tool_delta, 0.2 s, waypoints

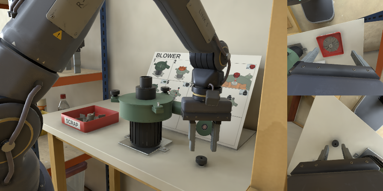R 149 252 534, 0 100 0, -100 0 4, 42. L -258 94 840, 1 100 0, -53 0 85, 110. Base. Camera 304, 0 23 97, 100 0 0

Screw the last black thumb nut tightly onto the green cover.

R500500509500500500500 L500500500 B500500500
